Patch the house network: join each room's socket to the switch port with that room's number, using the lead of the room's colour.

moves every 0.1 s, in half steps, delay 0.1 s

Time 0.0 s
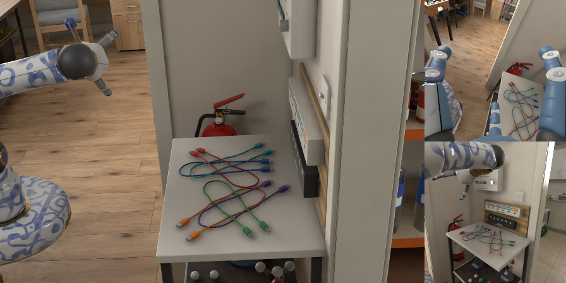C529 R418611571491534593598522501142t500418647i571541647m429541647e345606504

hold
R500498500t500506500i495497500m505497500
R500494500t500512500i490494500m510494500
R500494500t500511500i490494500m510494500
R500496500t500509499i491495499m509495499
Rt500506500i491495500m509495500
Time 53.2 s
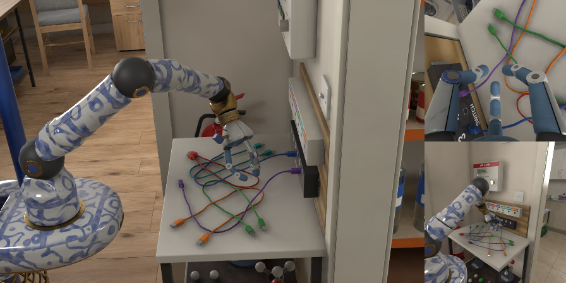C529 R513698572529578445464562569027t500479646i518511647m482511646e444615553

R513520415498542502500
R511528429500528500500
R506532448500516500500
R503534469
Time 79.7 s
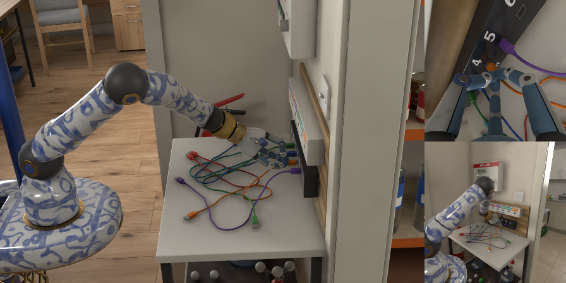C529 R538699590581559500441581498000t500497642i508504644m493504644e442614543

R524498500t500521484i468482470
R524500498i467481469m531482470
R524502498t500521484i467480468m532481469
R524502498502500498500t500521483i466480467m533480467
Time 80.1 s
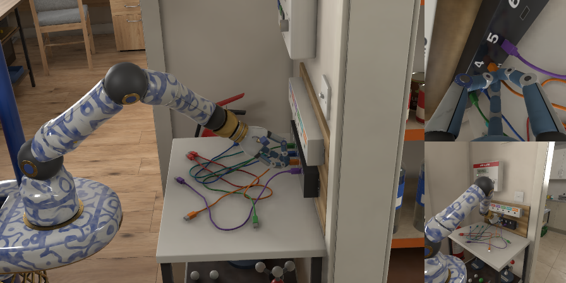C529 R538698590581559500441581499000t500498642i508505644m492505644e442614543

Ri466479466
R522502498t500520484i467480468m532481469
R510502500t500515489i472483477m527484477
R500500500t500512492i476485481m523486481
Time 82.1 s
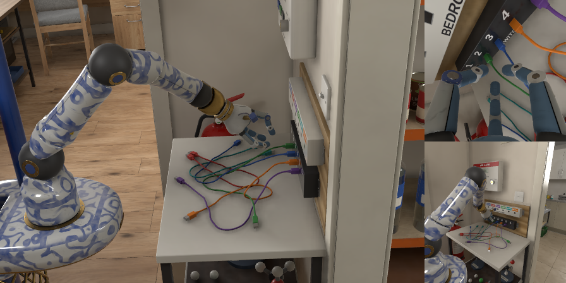C529 R525690613570569518433573482027t500479647i519511647m481511647e435605549

R483530596496472515500e541536526
R486544591496474513500
R492556564498480511500
R499560535499486506500
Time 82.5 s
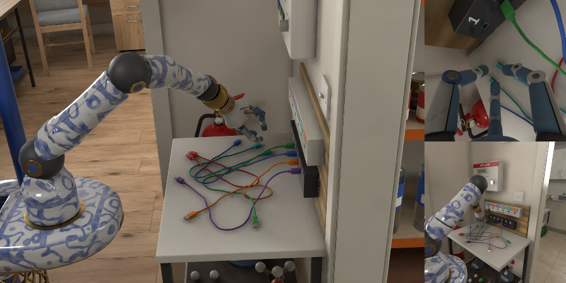C529 R522698631560575527432566468027t500479647i519511647m481511647e442612554

R503550516
R503534506
R500518502
hold
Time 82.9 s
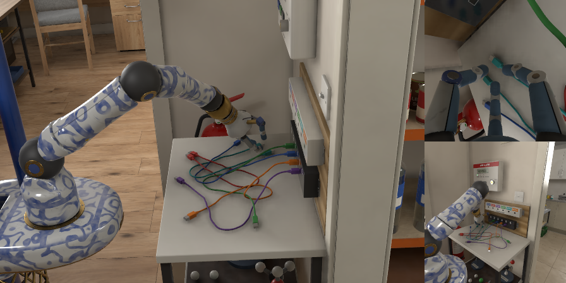C529 R522708634557577529432564465027t500479647i519511647m481511647e448619557

hold
hold
hold
R508510501500498500500
R515520504500494500500
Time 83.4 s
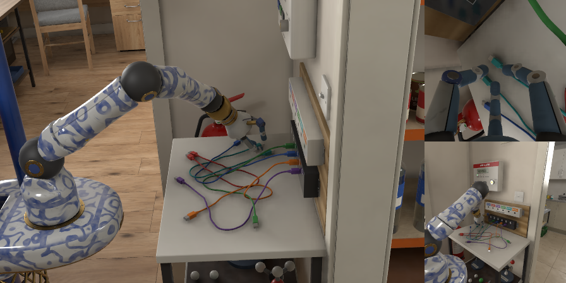C529 R523709634557577530432564465027t500479647i519511647m481511647e449620557

R519526507500492500500
R520526509500492500500
R517524507
R513520508
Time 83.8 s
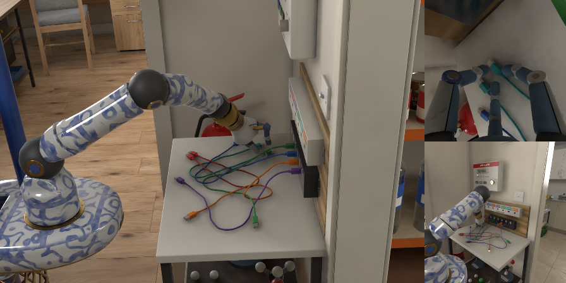C529 R527714636555577532434564461027t500479647i519511647m481511647e452624558

R509514507
R509510505
hold
R502506502
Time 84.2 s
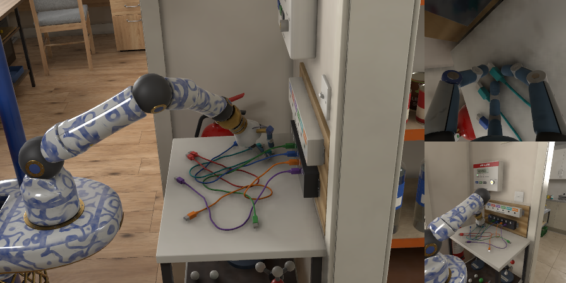C529 R528716637555577533434564461025t500479647i518510646m482509646e453628559

Rt500503500i499500501m502500501
R502504500t500505500i497499501m504499501
Rt500505500
Rt500505500i496499501m505499500
Rt500505500i496499500m505499500
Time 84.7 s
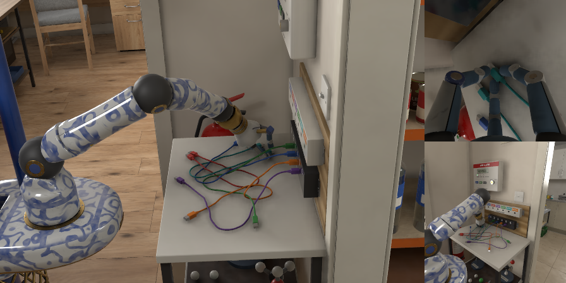C529 R529717637555577533434564461018t500483647i516507646m485507647e454628560

Rt500505500i496499500m505499500
Rt500505500i500502500m500502500
Rt500505500
Rt500501499i497501499m503500499
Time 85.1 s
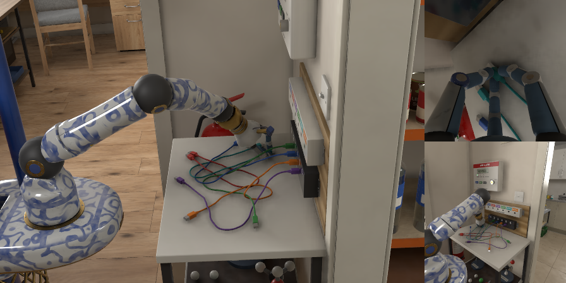C529 R529717637555577533434564461011t500489647i514506647m487506647e454628560

Rt500503498i492497497m509497497
Rt500504497i490496496m511495496
Rt500505497i490496496m511496495
Rt500506497i489496495m511496494
R500492500t500506497i488496494m512495493
R500480500t500506497i487496494m513495493
R500466500t500504498i486496493
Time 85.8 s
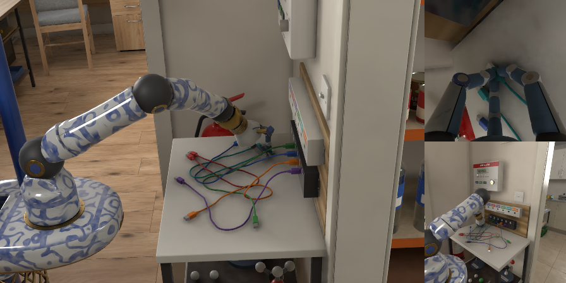C529 R529716637555577533434564461007t500493645i513505646m488505646e453628559

R500460500m513496493
R500474498
Ri487496494
Rt500503499i487497494
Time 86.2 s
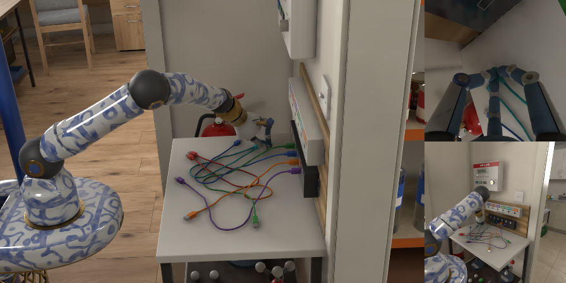C529 R529710637555577532434564461006t500493644i513505646m488505646e452625558

hold
R500496500i486497494m514497494
R500476498
R499452494500502500500m514497493
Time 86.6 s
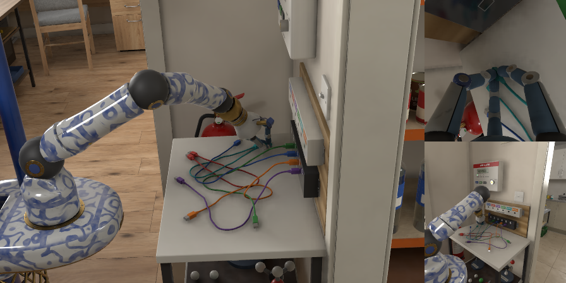C529 R529709637555577533434564461006t500493645i513505646m488505646e452625558

R496428474500508498500t500502499
R496418450501514496500i486497493
R492434424501520496500m514497493
R491458406502522498500e453450459
